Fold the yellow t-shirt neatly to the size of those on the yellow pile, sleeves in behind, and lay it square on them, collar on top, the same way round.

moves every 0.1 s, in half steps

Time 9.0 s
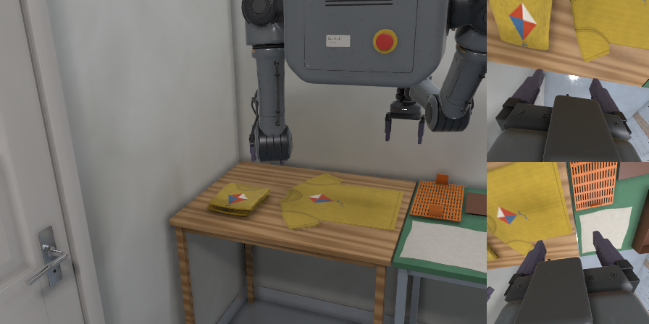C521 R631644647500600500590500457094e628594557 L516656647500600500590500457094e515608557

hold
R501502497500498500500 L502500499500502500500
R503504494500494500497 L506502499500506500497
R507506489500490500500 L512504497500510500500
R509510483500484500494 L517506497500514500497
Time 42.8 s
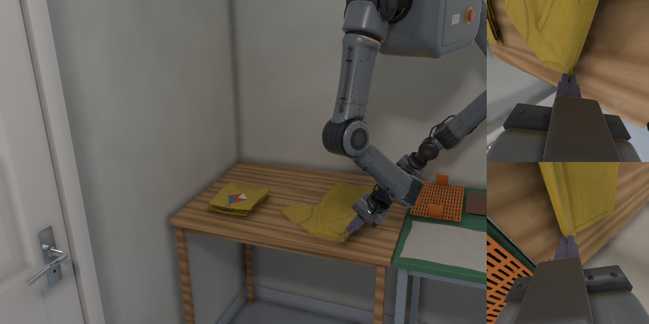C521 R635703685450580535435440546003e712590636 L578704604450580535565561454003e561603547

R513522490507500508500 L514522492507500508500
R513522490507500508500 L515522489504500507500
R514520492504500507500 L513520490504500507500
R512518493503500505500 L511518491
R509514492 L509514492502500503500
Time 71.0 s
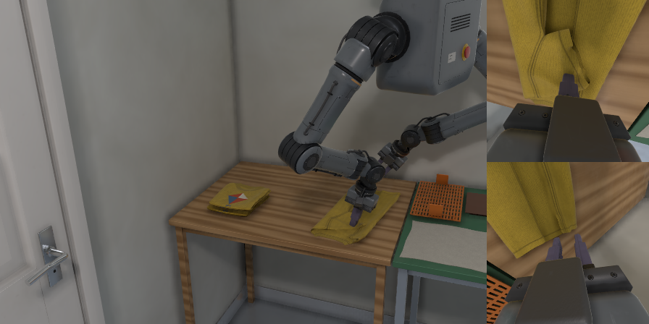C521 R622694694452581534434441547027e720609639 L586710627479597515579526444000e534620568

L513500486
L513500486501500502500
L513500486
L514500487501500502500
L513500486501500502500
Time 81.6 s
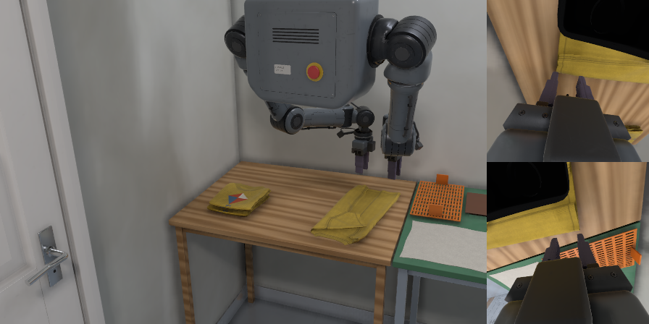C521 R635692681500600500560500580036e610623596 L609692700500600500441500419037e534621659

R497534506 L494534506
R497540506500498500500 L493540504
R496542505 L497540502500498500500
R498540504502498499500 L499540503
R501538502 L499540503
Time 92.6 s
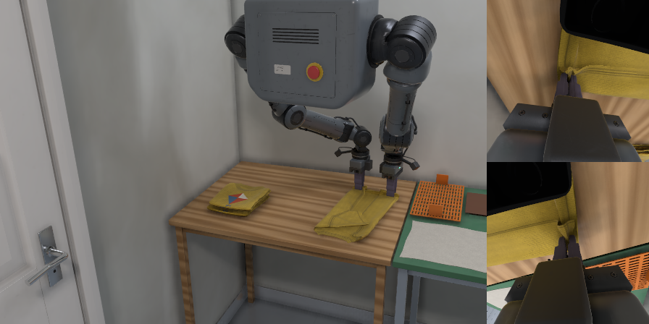C521 R634710682500600500558500582008e610619603 L608710701500600500442500418006e536618664

R496476493 L496476493
R493472488 L493472488
R492468486 L492470486
R489468485 L491468484
R491468484 L491468484
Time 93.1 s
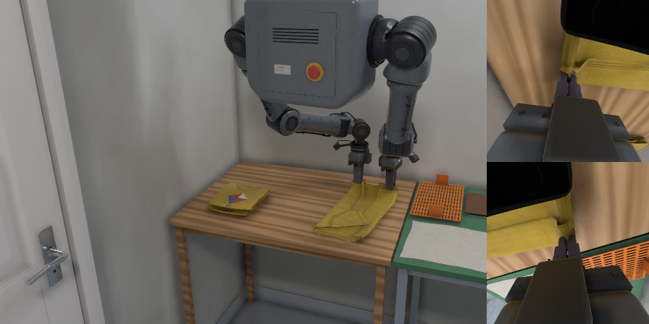C521 R632702679500600500558500582008e608624595 L606702698501600500442500418006e531623660

R490468483 L488468484
R488468484 L487470482
R487470482502500499500 L487470482503500501500
R489470481 L487470482
R488472479502500499500 L486470480503500498500
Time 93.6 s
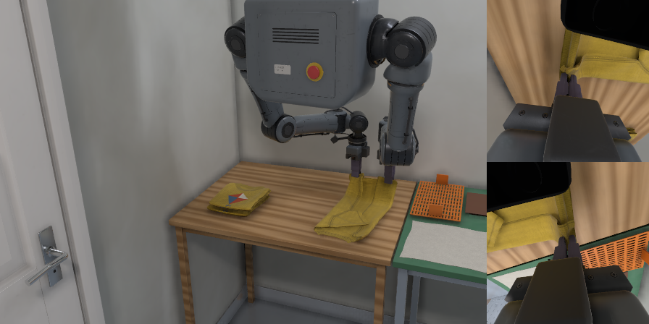C521 R629692674501600502558498582008e607628587 L602692692501600502442502418006e526627652

R486472480503500498500 L486472480
R485472479503500498500 L485474479502500499500
R485472479 L487474478503500498500
R487476478502500496500 L487474478503500498500
R485476479 L485476479503500498500
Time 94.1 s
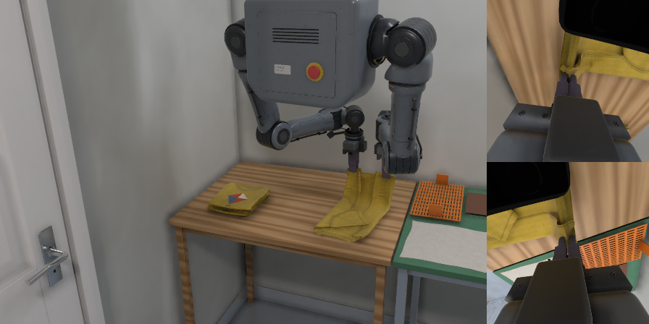C521 R625685668504600505558494581008e606631577 L598685686503600505442506418006e521630643

R484478477503500498500 L484476477503500498500
R484476477505500497500 L484478477505500497500
R484478472505500497500 L483478475505500497500
R483480475505498497500 L482480473505500497500
R483484475504500495500 L484482472504500495500
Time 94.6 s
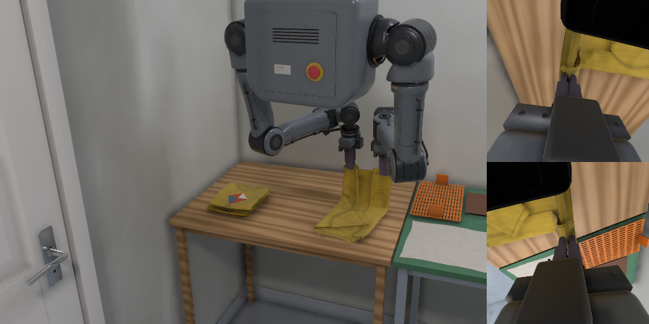C521 R620678661507599510557488581007e608632567 L593678679507599510443512419006e515632636

R483484475504500495500 L483486475505500497500
R484488472505500497500 L483490475505500497500
R482492473507500496500 L482492473505500497500
R482494473507500496500 L481492472507500496500
R485492474507500496500 L482494473508500493500
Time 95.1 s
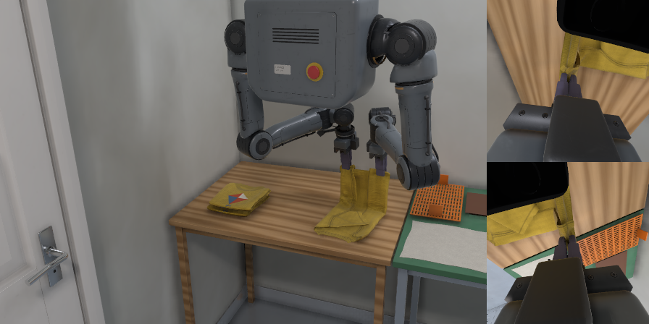C521 R615676653511598515557481580007e612633557 L589676672511598516443519420006e505633632

R483494475507500496500 L484494477506500494500
R484496477506500494500 L485496479505500497500
R489498481504500495500 L489498481505500497500
R492498486505500497500 L492498486505500497500
R492500491 L492498491
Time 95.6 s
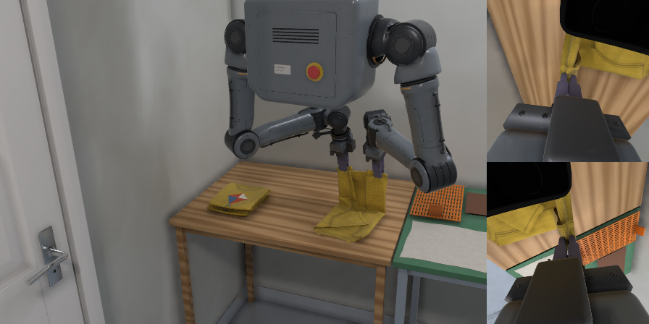C521 R612675648515597521556475579007e619631549 L585675667514597521444525421006e494633636

R495500491502500499500 L495500491502500499500
L497502495
hold
R498500501
hold
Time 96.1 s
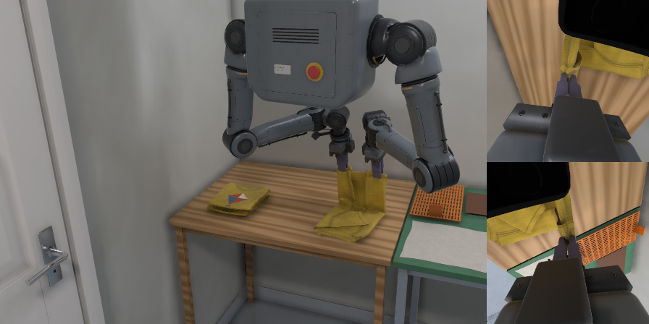C521 R611675647515597521556474579007e620631548 L585675666515597521444526421006e493633638

hold
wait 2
R498500497502500499500 L498500497
R496502493 L496500493501500497500
R493502488503500498500 L493502488504500495500
R489504485505500497500 L490504487507500496500
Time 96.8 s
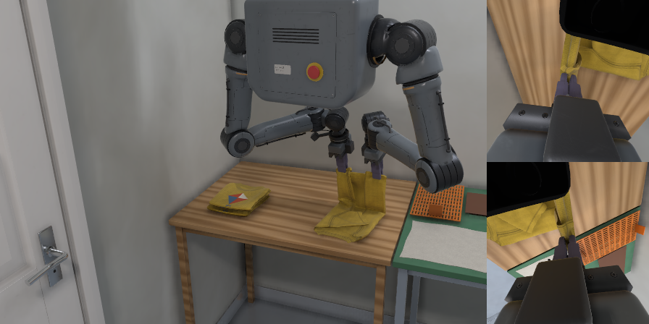C521 R610675645516596523556472578007e623630546 L584675664516596523445528422006e490632641

R487506482506500494500 L488506484507500496500
R485508479508500493500 L487508478506500494500
R486508476509500495500 L485510474508500493500
R484510477509498495500 L485512474509500495500
R481512476510498494500 L484512477509500495500
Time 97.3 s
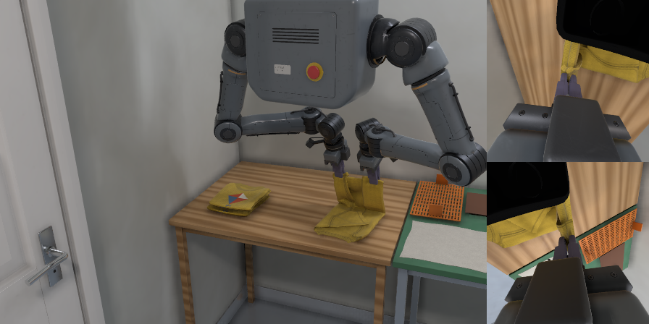C521 R606677640521593530553464576007e639624546 L580677658521593530446537424006e483625662

R484514477510500494500 L485512474508500493500
R484516477509500495500 L484516477508500493500
R481516476507500496500 L482518478507500496500
R483518475506500494500 L483520475507502496500
R482522473506500494500 L484522472506502494500
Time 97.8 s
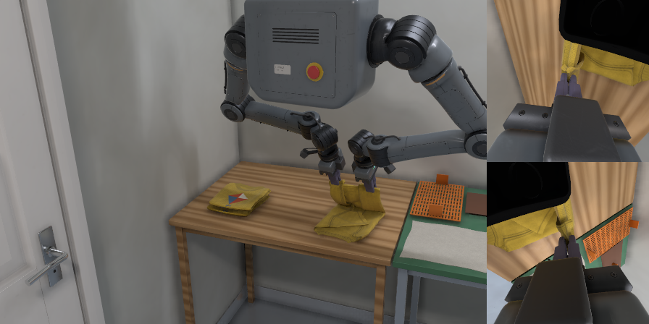C521 R602682633527589538551454572007e657612563 L575682651526589538449546427005e493613684

R483524475506500494500 L485522479506500494500
R483524475506500494500e497480583 L484524477507500496500
R485524474507500496500e485484581 L483524475507500496500
R485524474507500496500 L485524479507500496500
R485522479506498494500 L488524479507500496500
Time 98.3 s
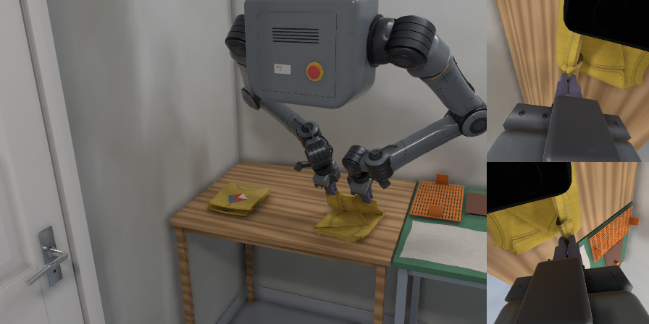C521 R598687627530585544549447569007e656605588 L571687646531585543452553431005e512606691

R485522479506500494500e475484568 L486524480509500495500
R487522478506500494500e485480550 L485522479507500496500
R489522481506500494500e487488533 L489520481507500496500
R489522481506500494500e482500520 L489520481507500496500
R488522479506500494500e473512513 L486524480507500496500
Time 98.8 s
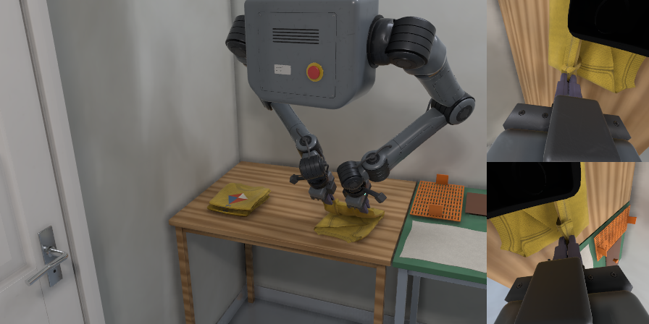C521 R594694621535579550545438565007e649601602 L568694640535579550454561435005e524607687

R488524479507502496500e470518508 L486524480507500496500
R485524479505502497500e467524503 L486524480506500494500
R486522480505500497500e469524499 L487522482506500494500
R487520482504500495500e470524497 L489520481507500496500
R489518485504500495500e475522494 L491518484
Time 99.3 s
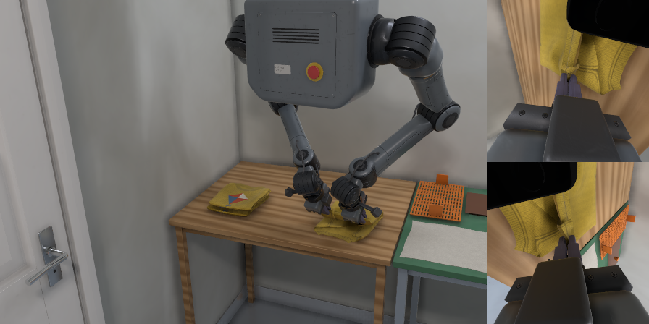C521 R591701616539574555542433561007e640607604 L564700635539574555458568440005e532611679

R492516486503500498500e479520492 L492516486503500498500
R495512491 L493512492
R496508493502502499500 L496508493502500499500
L497504495
hold
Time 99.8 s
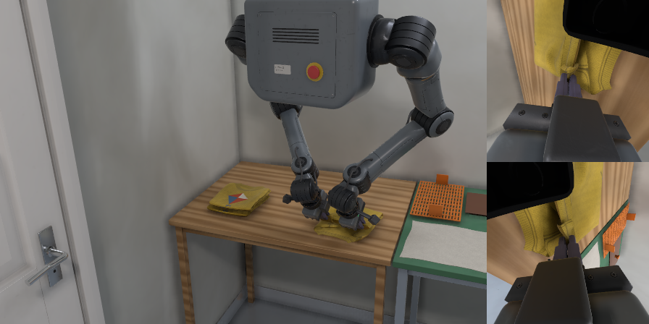C521 R589704614540572557542431559007e636610603 L563703633540572557459569441005e534613675

R500500500
L501500502
hold
hold
R499502498 L500502500
R499504498 L499504498502500499500
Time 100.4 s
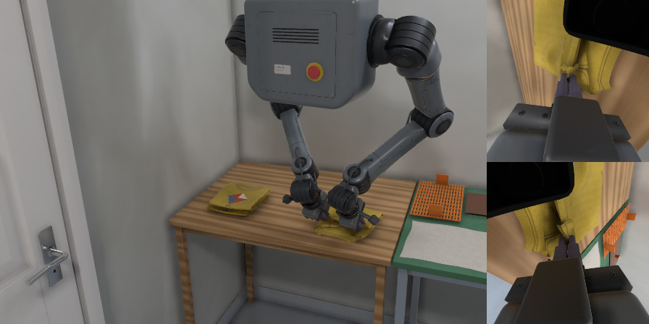C521 R589704614540572557542431559007e636611603 L563704632540572557459569441005e534613675

R499508498502500499500 L498508497
R498510497 L498510497
R497510495 L496510498502500499500
R498510497501500497500 L496510498
R501508497 L498508497
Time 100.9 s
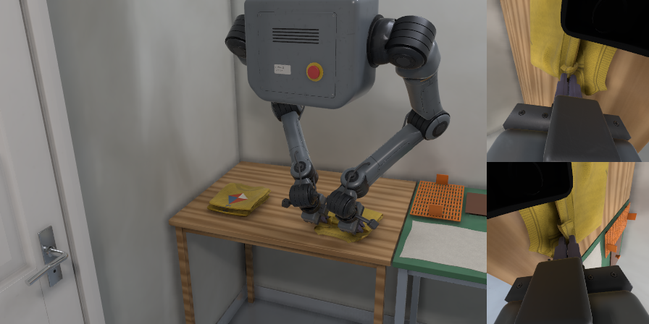C521 R588706613541571557541430558007e634612602 L562706632541571558459571442006e535614673

R499506498 L499506498
hold
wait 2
R501498502500500500519 L501498502500500500520
R505494504 L503494505
R506492506e506498499 L504492507
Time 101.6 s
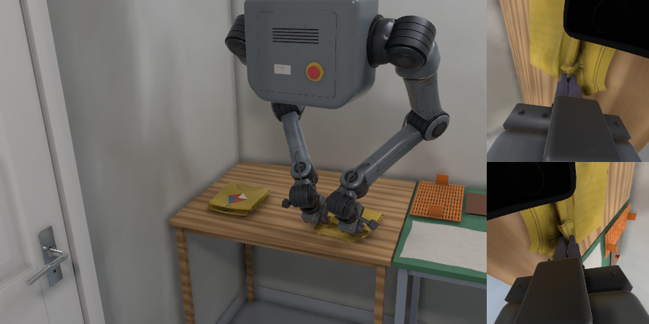C521 R589706613541571557541429558007e633612602 L562706632541571558459571442011e535614673

R504492507e505498497 L506494506
R502496503e503500501 L504496502
Re501500502 L500498500
R498500497 L496500498
R493500492 L493500492
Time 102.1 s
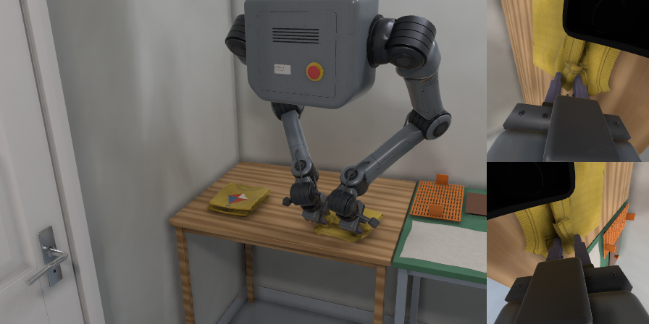C521 R589705614541571557541429558026e634612602 L563705632541571558459571442026e535614673

R489500485 L490500487
R487500482 L487502482
R487500482 L488502479
R487500482 L489500481
R486500480 L486498480
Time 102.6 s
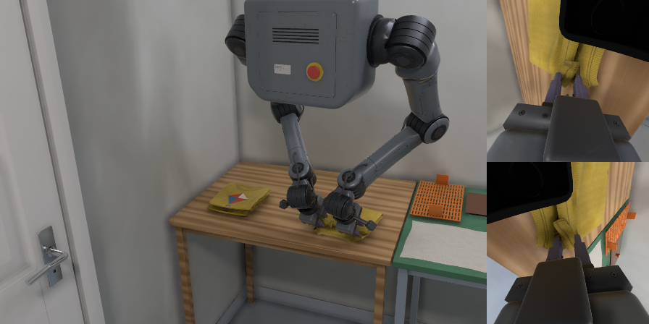C521 R586705609541571557541429558026e632614600 L559706628541571558459571442026e534616670

R485500479499500503500 L483498480
R485498479 L485498479498500501500
R488494484498500501500 L488496484
R491494489497500502500 L491494489497500502500
R496494493495500503500 L496492493493500504500
